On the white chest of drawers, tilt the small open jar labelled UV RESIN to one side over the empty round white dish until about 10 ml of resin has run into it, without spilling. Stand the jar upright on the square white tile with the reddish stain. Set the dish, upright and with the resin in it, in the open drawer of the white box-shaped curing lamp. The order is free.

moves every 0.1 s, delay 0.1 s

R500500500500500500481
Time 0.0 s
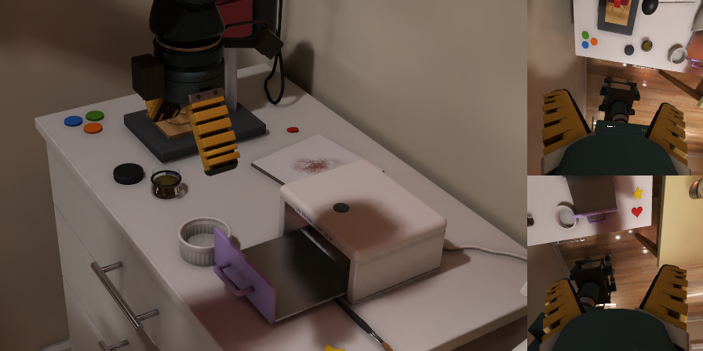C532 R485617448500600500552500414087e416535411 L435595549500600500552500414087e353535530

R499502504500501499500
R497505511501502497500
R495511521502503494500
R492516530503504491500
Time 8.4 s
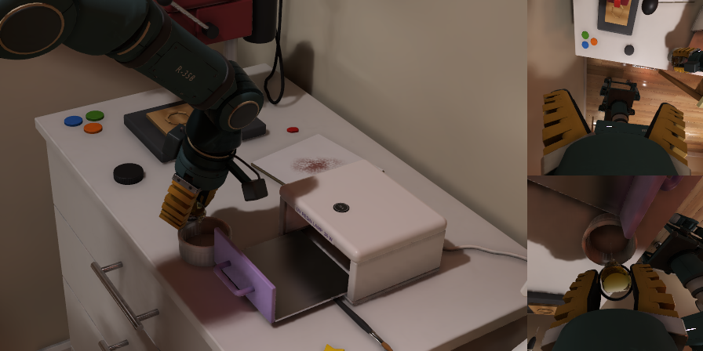C532 R480671498469594517451500413040e446575441 L435595549500600500552500414087e353534530

R500500500502500503500
R500500500501500503500
hold
hold
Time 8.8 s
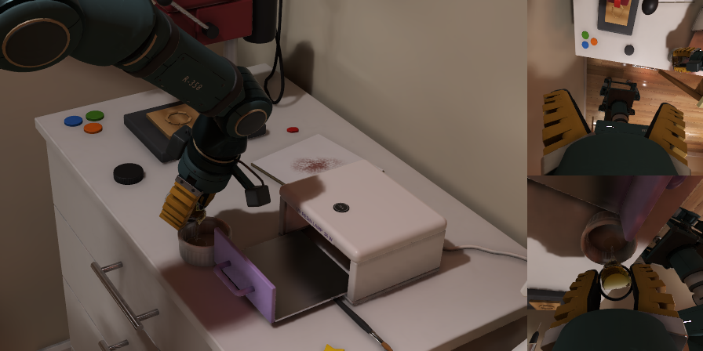C532 R480671498465592519451499413040e447577440 L435595549500600500552500414087e353534530

hold
hold
hold
hold
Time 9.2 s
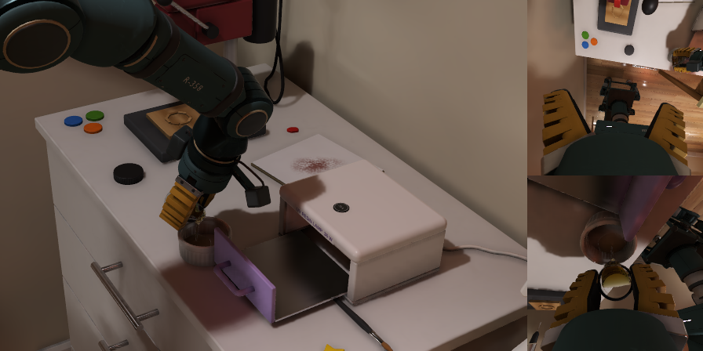C532 R480671498465592519451499413040e447577440 L435595549500600500552500414087e353534530

hold
hold
hold
hold
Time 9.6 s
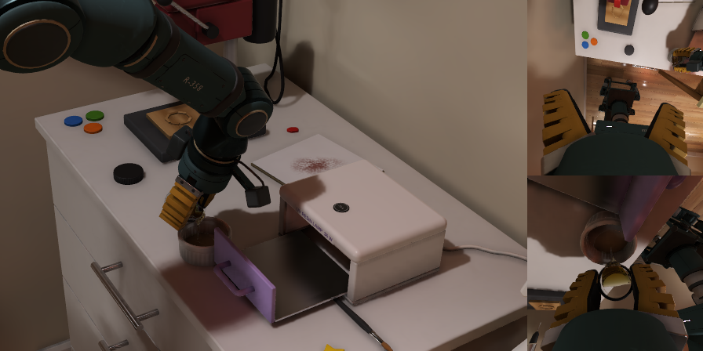C532 R480671498466592519451499413040e447577440 L435595549500600500552500414087e353534530

hold
hold
hold
hold
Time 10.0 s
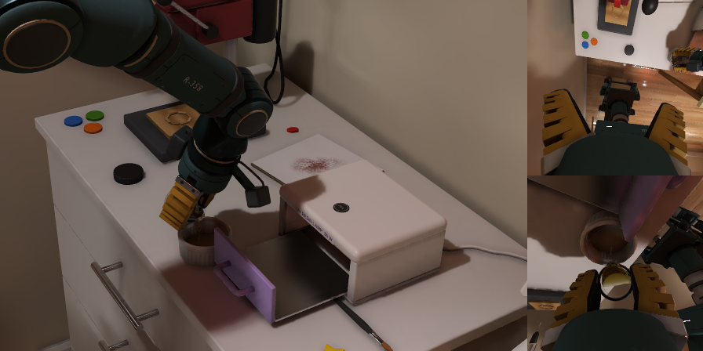C532 R480671498466592519451499413040e447577440 L435595549500600500552500414087e353534530

hold
hold
hold
hold
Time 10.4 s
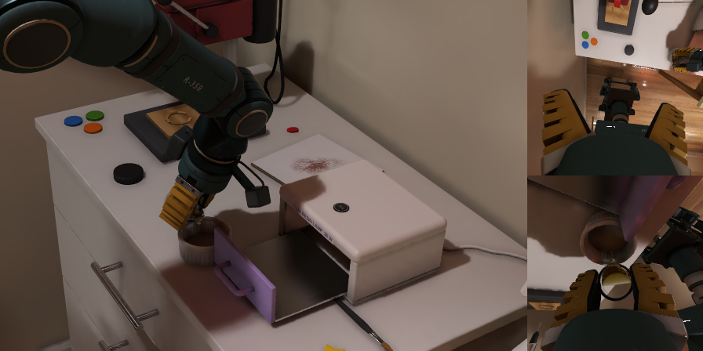C532 R480671498466592519451499413040e447577440 L435595549500600500552500414087e353534530

hold
hold
R500500500499500498500
R500499500498500495500
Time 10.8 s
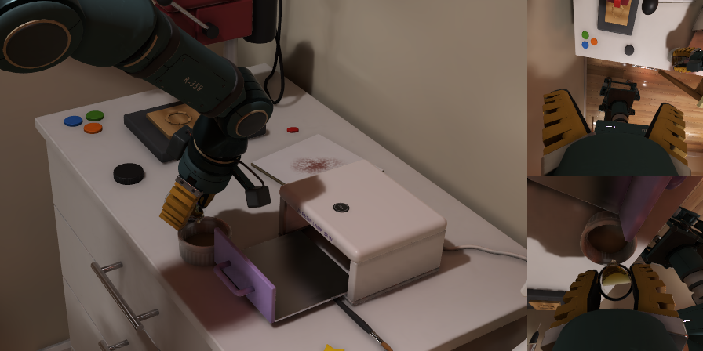C532 R480671498466592518451500413040e447577440 L435595549500600500552500414087e353534530

R500498500496500492500
R500498500494500489500
R500498501492499486500
R500498501490499484500
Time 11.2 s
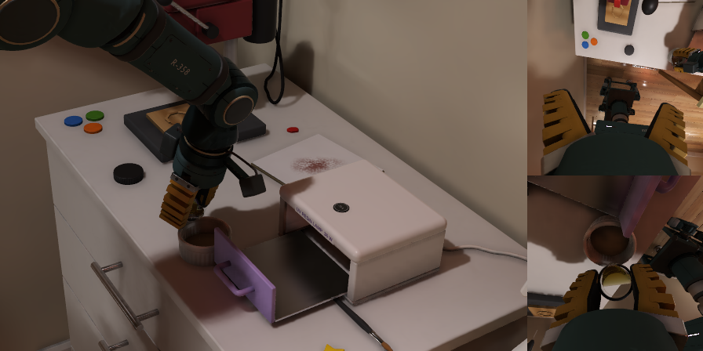C532 R480670498478597513451500413040e445573443 L435595549500600500552500414087e353534530

R501498502490499483500
R502498502491499483500
R504497504492497483500
R506497507493495484500
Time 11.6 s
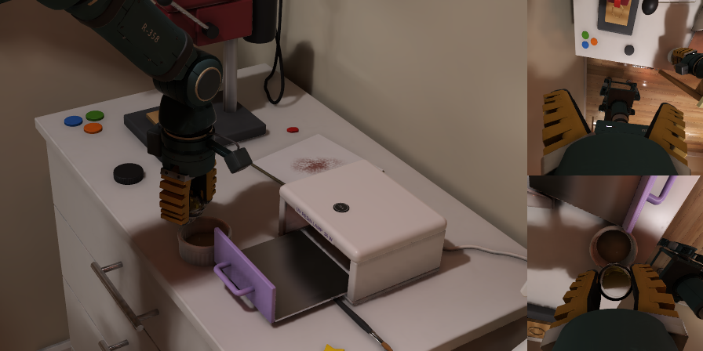C532 R481670499505600499454501411040e434564455 L435595549500600500552500414087e353534530

R510498513495490486500
R516498518498486489500
R519498519500484490500
R519499520501483491500e502508505
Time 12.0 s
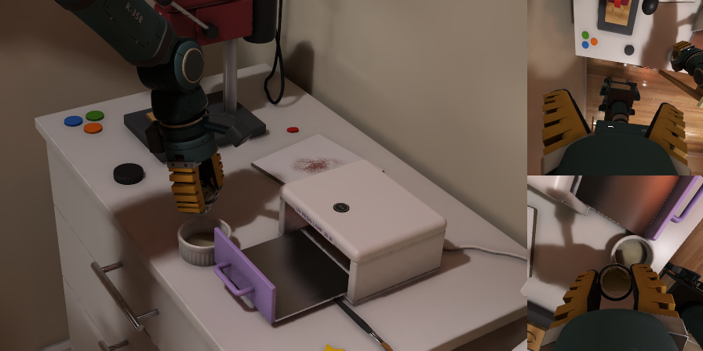C532 R487669505523597498471505404040e430565462 L435595549500600500552500414087e353534530

R519499521501483491500e503509504
R520499521501483491500e503510505
R519499521501483491500e502510506
R520499522500483490500e503512506
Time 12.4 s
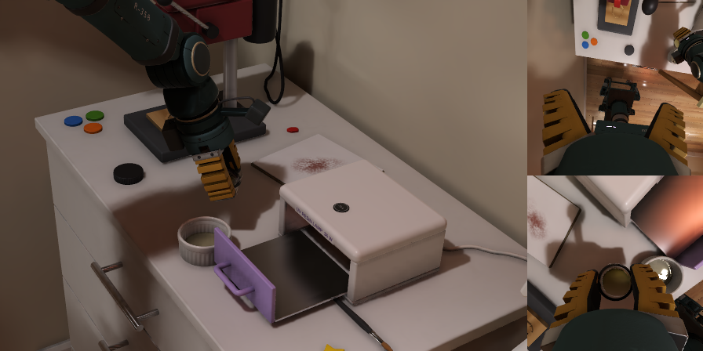C532 R493668513533594505493508401040e431568464 L435595549500600500552500414087e353534530

R521499523500483490500e504514506
R522500524501483490500
R523501524501483491500
R524502525501484491500
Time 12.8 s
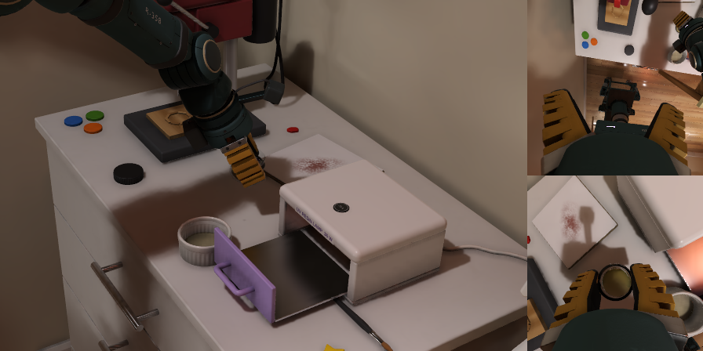C532 R503668525544588517522508403040e434576467 L435595549500600500552500414087e353535530

R525502527501483491500
R525503528501483491500
R527503530501483491500
R527505529501484491500
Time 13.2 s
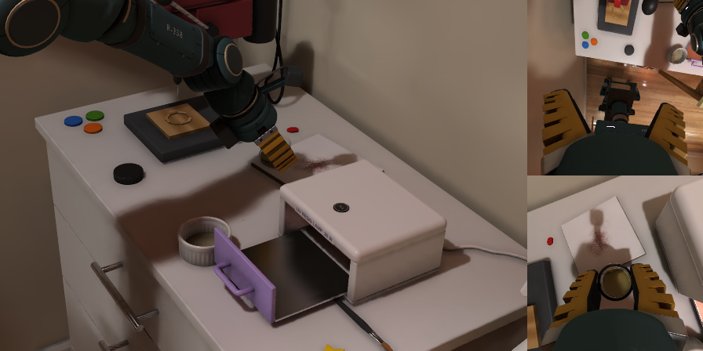C532 R514669537549582529546504411040e439590468 L435595549500600500552500414087e353535530

R524511526501486491500
R519518521501488493500
R511521512501493496500
R505521504
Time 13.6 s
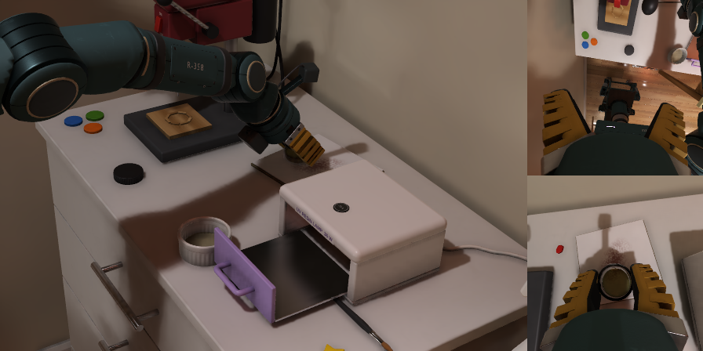C532 R521676546551577539560500420040e440610470 L435595549500600500552500414087e353535530

R501516501
R500510500
R500505500
R500502500500500500532
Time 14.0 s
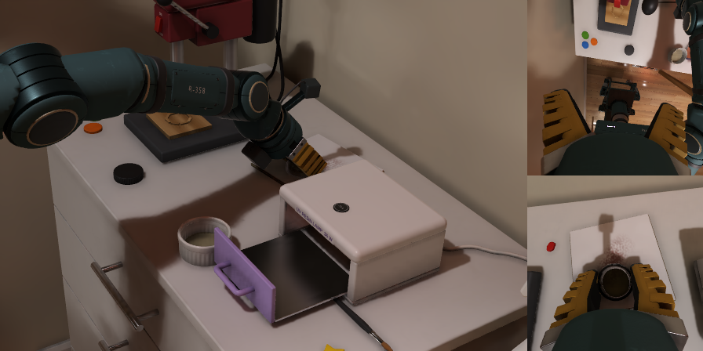C532 R522681546551576539560500420040e440616471 L435595549500600500552500414087e353535530

hold
hold
hold
hold
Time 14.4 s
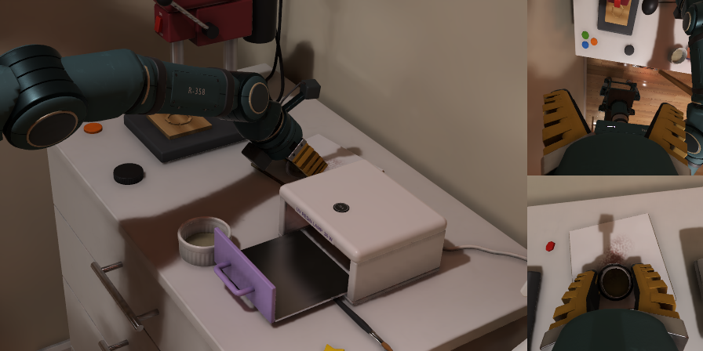C532 R522681546551576539560500420051e440616471 L435595549500600500552500414087e353535530

hold
hold
hold
hold
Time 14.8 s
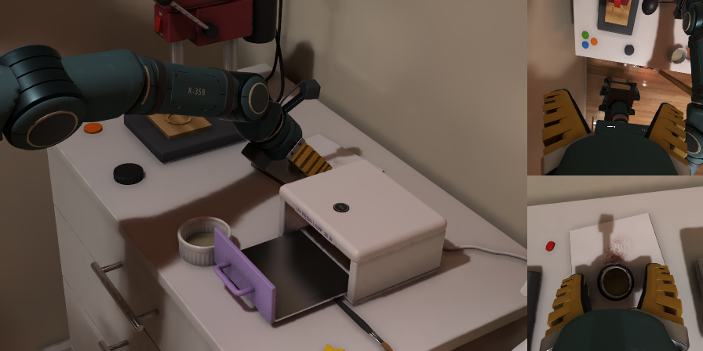C532 R522681546551576539560500420069e440616471 L435595549500600500552500414087e353535530

R498492499
R494483496500500500518
R488473492500503501500
R480471486499506503500
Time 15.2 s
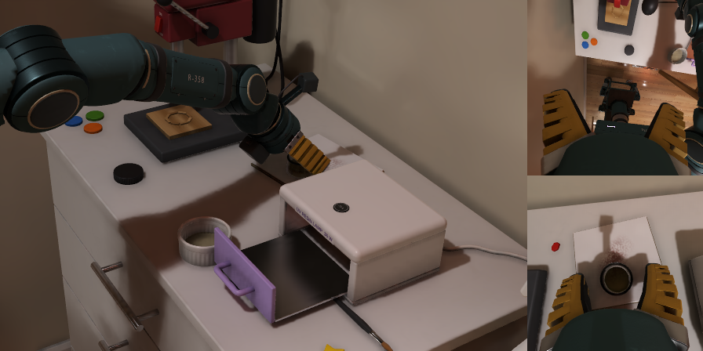C532 R520676545552576539560500420069e440610470 L435595549500600500552500414087e353535530

R474478481499511505500
R471489476499515508500
R470498475498517509500
R470499474498518509500
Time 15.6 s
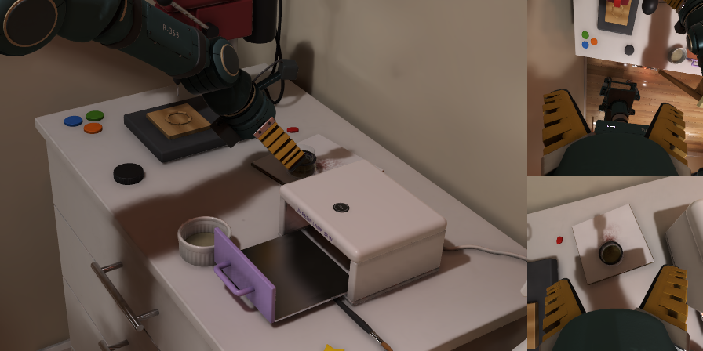C532 R510669536551581529546504411087e436587469 L435595549500600500552500414087e353535530

R470499474498518509500
R471499473499518509500e488475499
R474500471499518509500e490478496
R476500468498518509500e492480494
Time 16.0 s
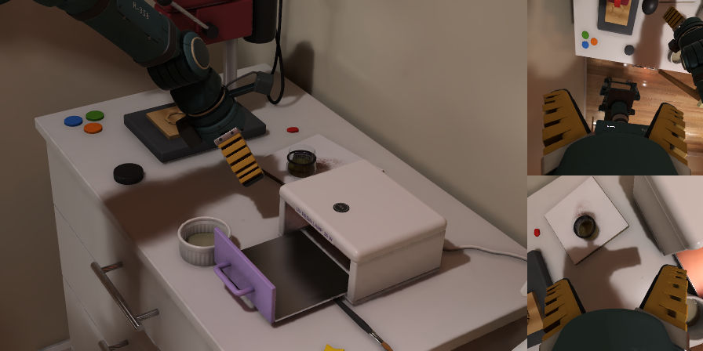C532 R497668523546588514517506402087e428571470 L435595549500600500552500414087e353535530

R477500467498518509500e494481492
R478500464498518509500
R481500463498518509500
R483500463498518508500
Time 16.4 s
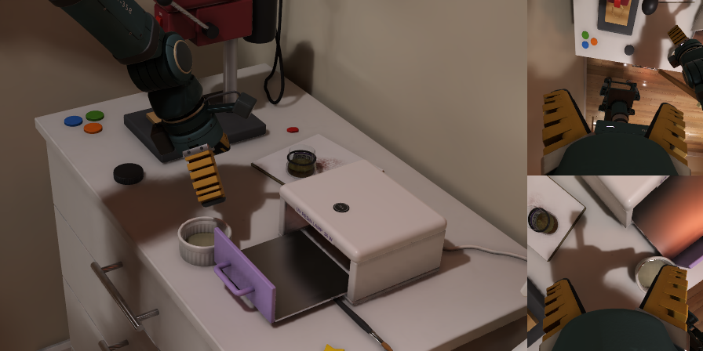C532 R488668508536593501491504400087e426563466 L435595549500600500552500414087e353534530

R485502466499517508500
R488504473499514507500
R494506482499511506500
R498507492499507504500
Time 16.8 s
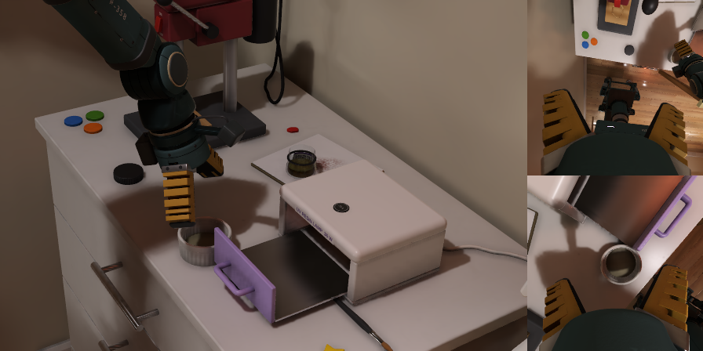C532 R484669496527596493470501404087e427560462 L435595549500600500552500414087e353535530

R500505497
R499502500500501501500
hold
R500500500
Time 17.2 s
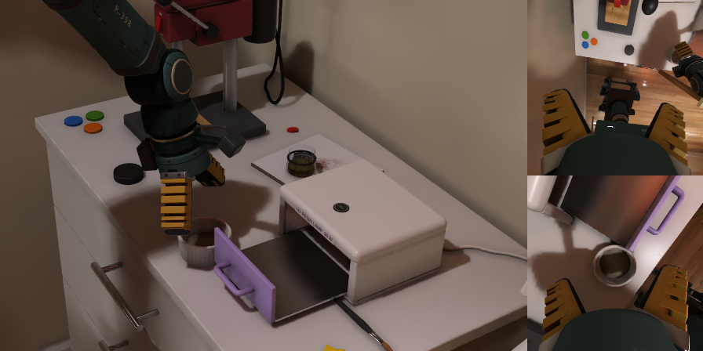C532 R483670495524597492467500405087e428561462 L435595549500600500552500414087e353535530

R501502500
R502508499
R502515499
R503520499
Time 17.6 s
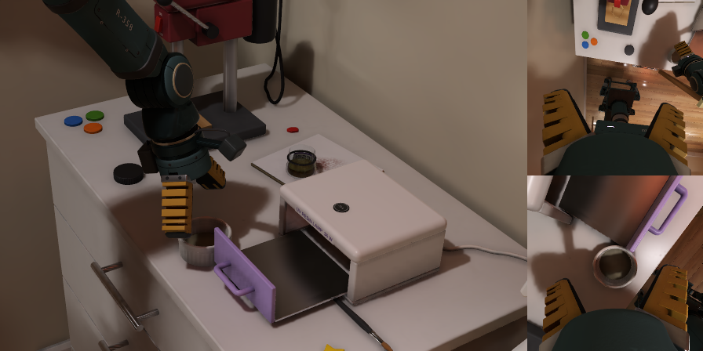C532 R484673495524597491468500405087e429563463 L435595549500600500552500414087e353534530

R504522499
R504520498
R503517499
R502510500
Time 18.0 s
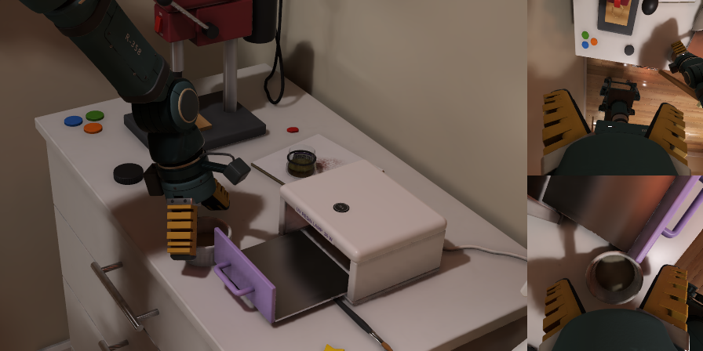C532 R485682495524597491468500405087e431570465 L435595549500600500552500414087e353534530

hold
hold
R500500499500500500471
R500500500
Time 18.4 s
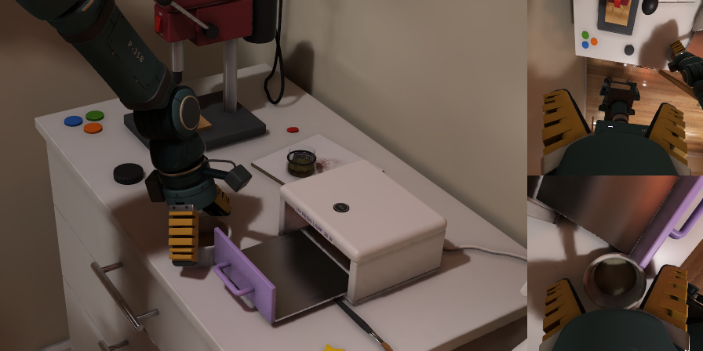C532 R486683495524597491468500405087e432570465 L435595549500600500552500414087e353534530

hold
hold
hold
hold
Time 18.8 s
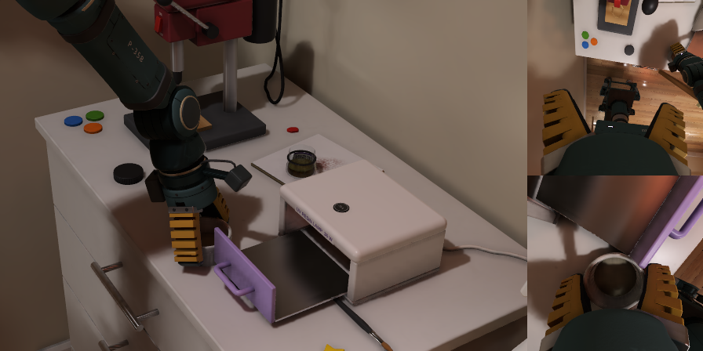C532 R486683495524597491468500405069e432570465 L435595549500600500552500414087e353535530

hold
hold
hold
hold
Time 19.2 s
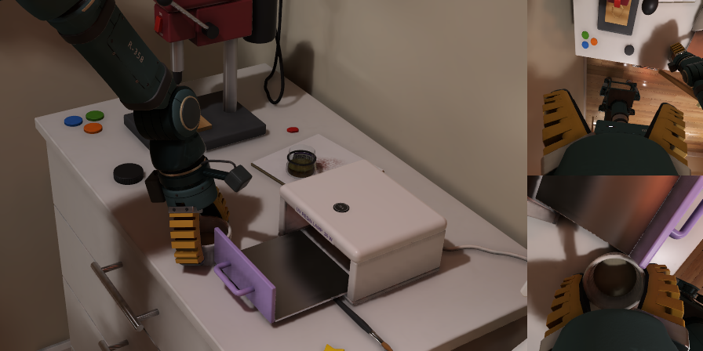C532 R486683495524597491468500405068e432570465 L435595549500600500552500414087e353535530

hold
hold
R498494504
R496488508
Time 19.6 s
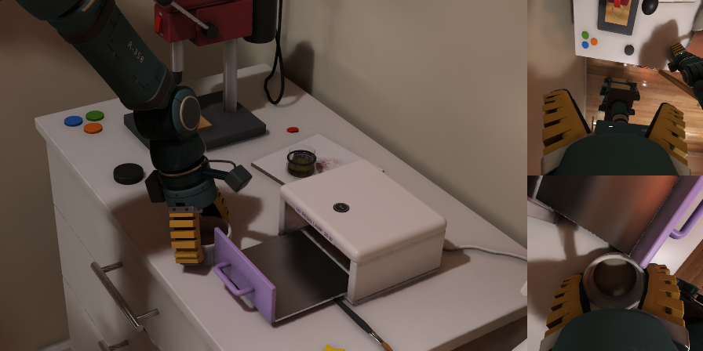C532 R485682495524597491468500405068e431570465 L435595549500600500552500414087e353535530

R496478511500498500500
R498468511500496500500
R503461507500493500500
R509460501500490500500
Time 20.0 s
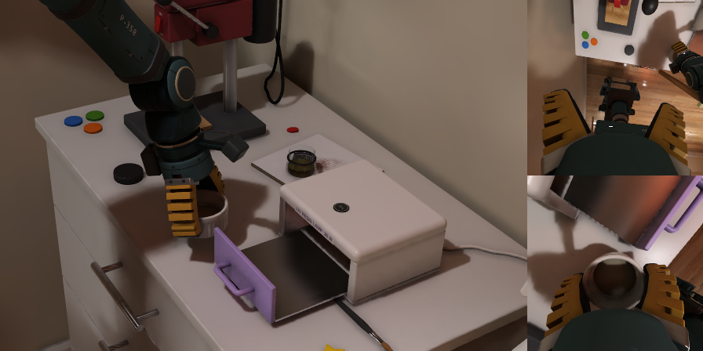C532 R485670499525597493473500404068e428563463 L435595549500600500552500414087e353535530

R517469492500486500500
R523480485500483500500
R526492479500481500500
R528498477500480500500
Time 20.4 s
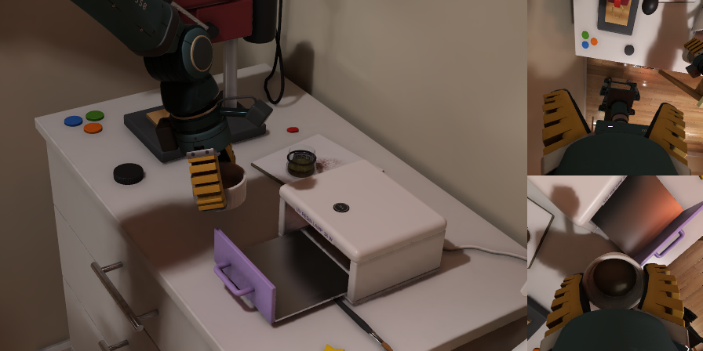C532 R492661495526597498492500400068e431559455 L435595549500600500552500414087e353534530

R529500475500480500500
R529501475500481500500
R529504473500481500500e520514466
R526509474500483500500e519518469
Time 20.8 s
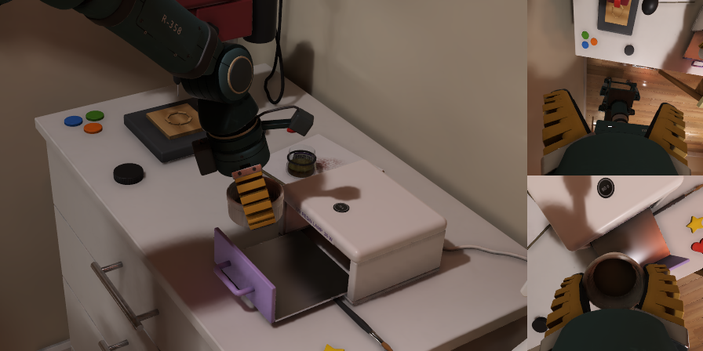C532 R504661485525597505521499402068e438562442 L435595549500600500552500414087e353534530

R518518482500488500500
R511525489500493500500
R504523497
R501517499
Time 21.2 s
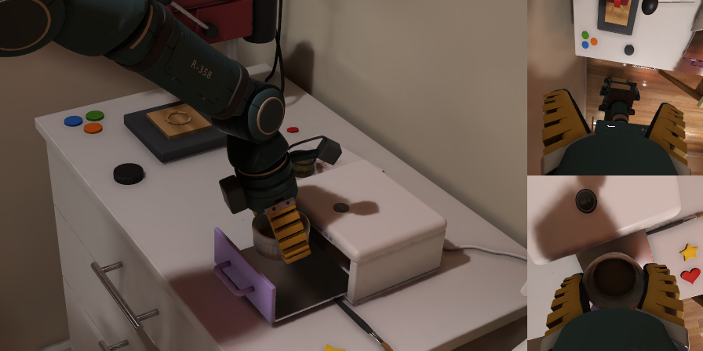C532 R512670479524597509536500407068e446572434 L435595549500600500552500414087e353535530

R499508500
hold
R500499500
hold
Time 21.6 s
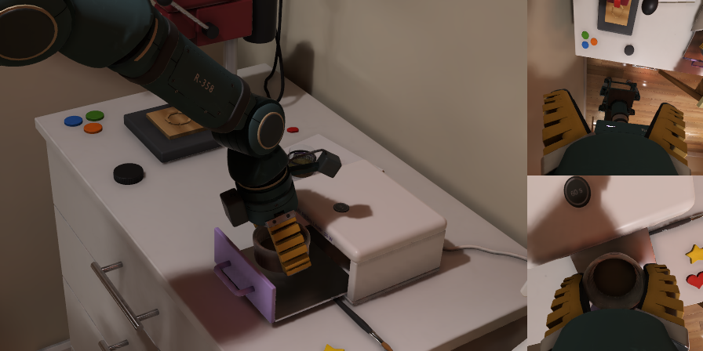C532 R512672479524597509536500407068e447573435 L435595549500600500552500414087e353535530

R500500500
hold
hold
hold
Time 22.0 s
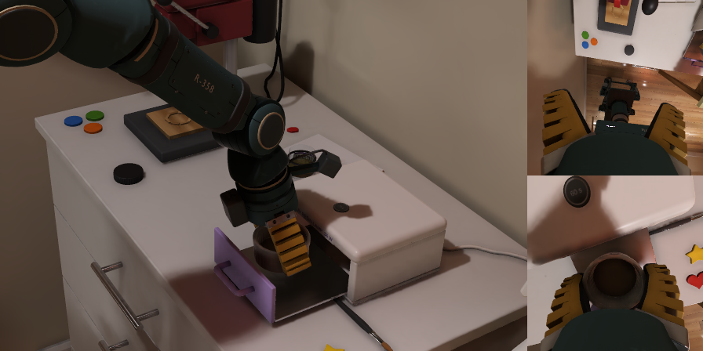C532 R512672479524597509536500407068e447573435 L435595549500600500552500414087e353535530

hold
hold
hold
hold
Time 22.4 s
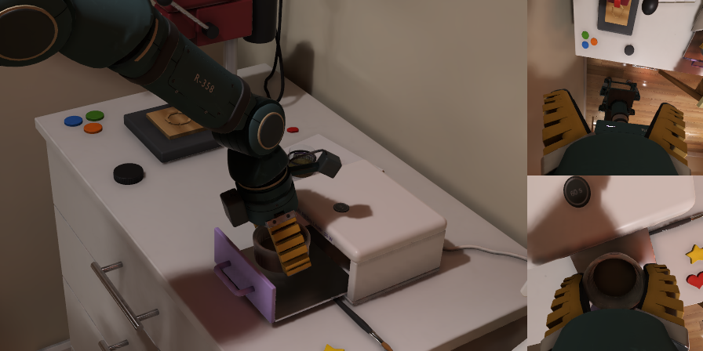C532 R512672479524597509536500407068e447573435 L435595549500600500552500414087e353535530

hold
R500505500
R500510500
R500513499
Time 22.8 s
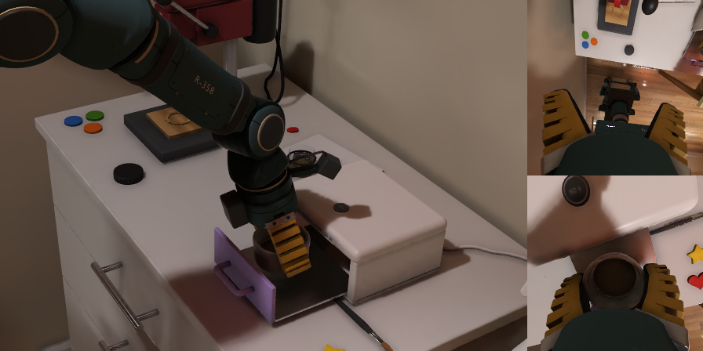C532 R512674479524597509536500407068e447574435 L435595549500600500552500414087e353535530

R500513499
R500510500
R500508500
hold
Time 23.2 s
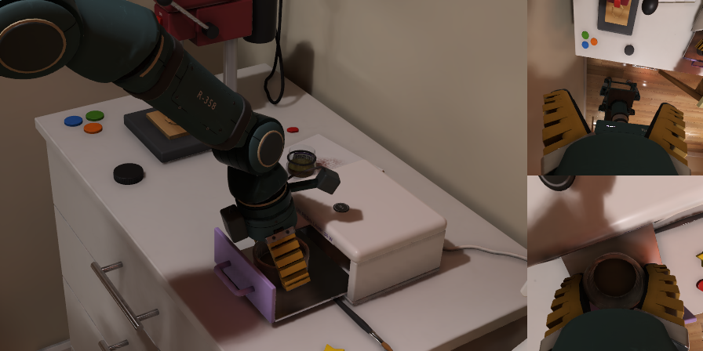C532 R512679479524597509536500407068e448577436 L435595549500600500552500414087e353535530

hold
hold
R500500500500499500514
hold
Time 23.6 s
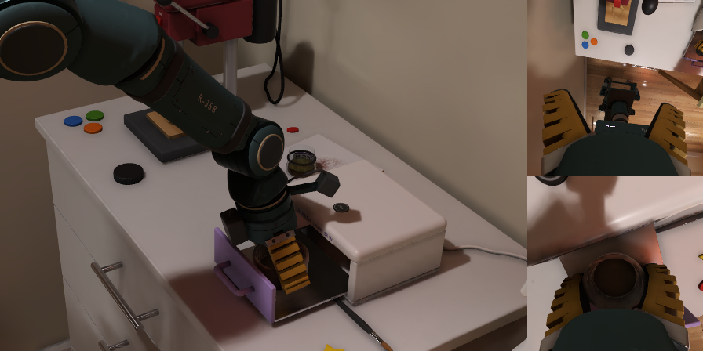C532 R512680478524597509536500407068e448577436 L435595549500600500552500414087e353535530

R500500500500500500500
hold
hold
hold
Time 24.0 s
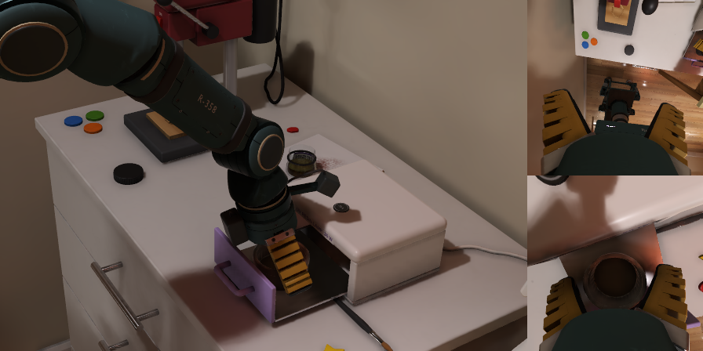C532 R512680478524597509536500407087e448577436 L435595549500600500552500414087e353535530

R500495500
R500488500
R499476500
R499464500
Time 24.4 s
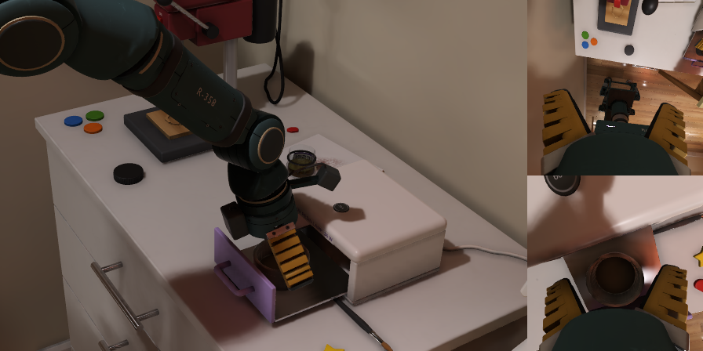C532 R511675478524597509536500407087e447574435 L435595549500600500552500414087e353535530

R496454498
R489451494
R482453491
R478459488
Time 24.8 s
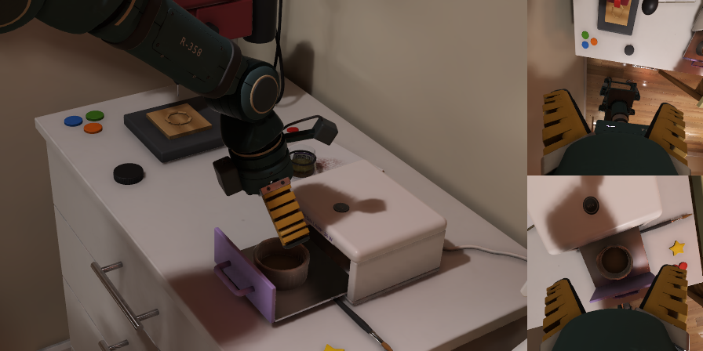C532 R507655476524597509536500407087e440560430 L435595549500600500552500414087e353535530

R480469489
R486479492
R492488496
R496495498
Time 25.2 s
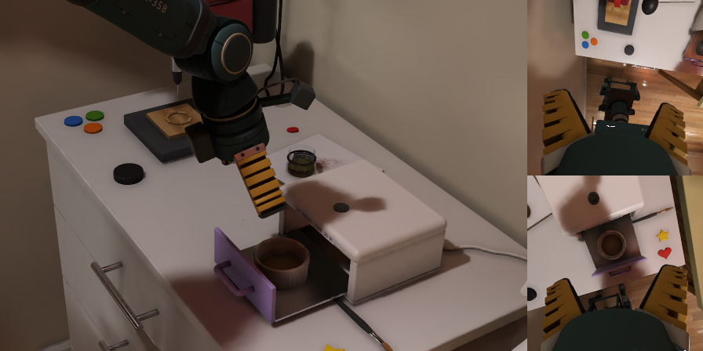C532 R501645472524597509536500407087e434551425 L435595549500600500552500414087e353535530

hold
hold
hold
hold
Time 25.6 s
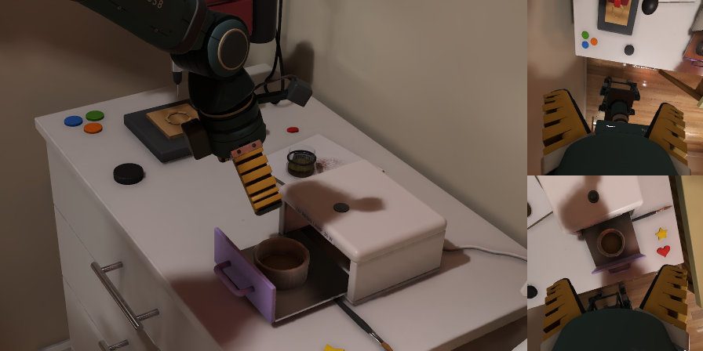C532 R501644472524597509536500407087e433550424 L435595549500600500552500414087e353535530

hold
hold
hold
hold
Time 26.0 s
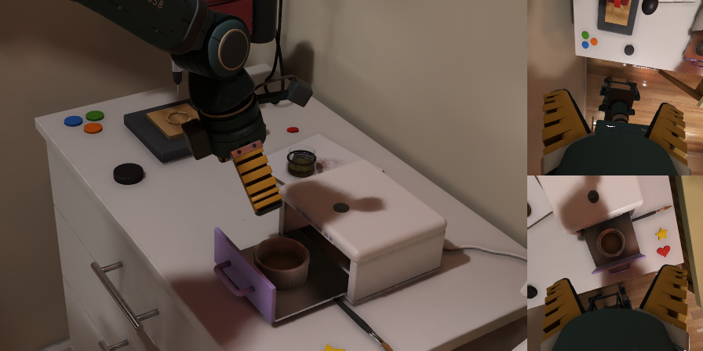C532 R501644472524597509536500407087e433551424 L435595549500600500552500414087e353535530

hold
hold
hold
hold
